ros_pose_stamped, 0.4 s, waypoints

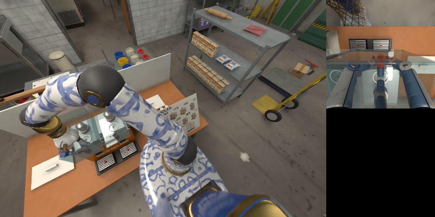R 323 390 292, -22 -2 -97, 48 87 -12, 13, tips 0 -14 146, 12 7 146, -13 8 146. Base. Camera 1 117 878, 47 -27 -84, -49 -87 0
pose: {position: {x: 0.3226, y: 0.3900, z: 0.2922}, orientation: {x: -0.251, y: -0.961, z: 0.037, w: 0.107}}
gripper: {position: 0.0131}
thumb: {thumb_x: 0.0000, thumb_y: -0.0143, thumb_z: 0.1458}
index: {index_x: 0.0123, index_y: 0.0074, index_z: 0.1464}
middle: {middle_x: -0.0128, middle_y: 0.0076, middle_z: 0.1458}
base: {forward: 0.0000, left: 0.0000, turn_left: 0.000}

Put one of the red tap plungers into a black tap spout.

pose: {position: {x: 0.3224, y: 0.3900, z: 0.2923}, orientation: {x: -0.251, y: -0.961, z: 0.037, w: 0.107}}
gripper: {position: 0.0158}
thumb: {thumb_x: 0.0000, thumb_y: -0.0155, thumb_z: 0.1459}
index: {index_x: 0.0139, index_y: 0.0084, index_z: 0.1465}
middle: {middle_x: -0.0139, middle_y: 0.0088, middle_z: 0.1459}
base: {forward: -0.0002, left: -0.0002, turn_left: 0.000}
